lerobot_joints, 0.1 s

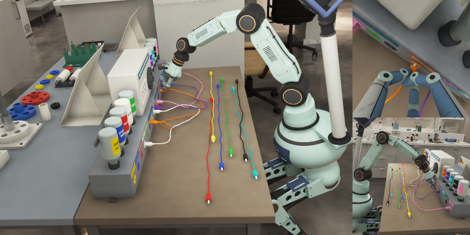R joints 43 14 96 33 33 38, 502 -371 62, 47 -21 -85, -23 -97 11, 6, tips 0 -6 145, -11 -6 126, -7 12 149. Torso joints 12. Base. Camera 819 1266 767, -19 -86 -47, -96 26 -9
{"j1.pos": 43.1, "j2.pos": 13.9, "j3.pos": 96.0, "j4.pos": 33.2, "j5.pos": 33.0, "j6.pos": 38.1, "grip.pos": 4, "thumb_x.pos": 0.0, "thumb_y.pos": -5.9, "thumb_z.pos": 145.5, "index_x.pos": -10.8, "index_y.pos": -5.6, "index_z.pos": 126.5, "middle_x.pos": -6.8, "middle_y.pos": 12.5, "middle_z.pos": 149.3, "t1.pos": 11.9, "forward.pos": 0.0, "left.pos": 0.0, "turn_left.pos": 0.0}

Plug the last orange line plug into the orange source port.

{"j1.pos": 43.6, "j2.pos": 13.4, "j3.pos": 98.7, "j4.pos": 40.8, "j5.pos": 29.5, "j6.pos": 29.9, "grip.pos": 0, "thumb_x.pos": 0.0, "thumb_y.pos": 8.7, "thumb_z.pos": 136.9, "index_x.pos": -10.1, "index_y.pos": -5.9, "index_z.pos": 127.0, "middle_x.pos": 4.3, "middle_y.pos": -4.4, "middle_z.pos": 141.0, "t1.pos": 11.9, "forward.pos": 0.2, "left.pos": -0.1, "turn_left.pos": 0.0}
